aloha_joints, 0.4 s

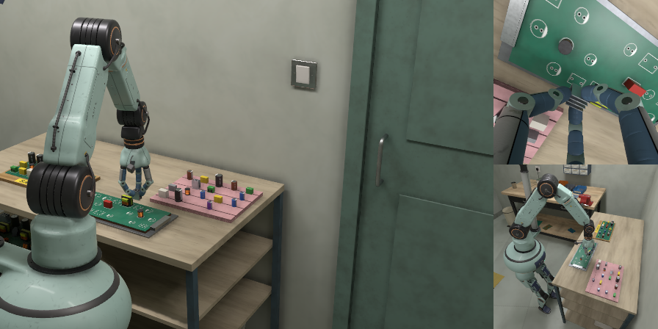R joints -19 30 111 -3 35 -69, 433 151 76, 0 0 -100, 0 100 0, 15, tips 0 -15 146, 14 8 146, -13 7 146. Torso joints 307. Base. Camera -923 -955 918, 81 43 -40, 47 -88 1
[-0.328, 0.516, 1.931, -0.052, 0.604, -1.200, 0.11, 0.000, -0.015, 0.146, 0.014, 0.008, 0.146, -0.013, 0.007, 0.146, 0.307, 0.000, 0.000, 0.000]

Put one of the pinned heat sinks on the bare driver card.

[-0.326, 0.526, 1.927, -0.053, 0.600, -1.197, 0.00, 0.000, -0.009, 0.143, 0.004, 0.002, 0.141, -0.002, 0.003, 0.141, 0.307, 0.000, 0.000, 0.000]
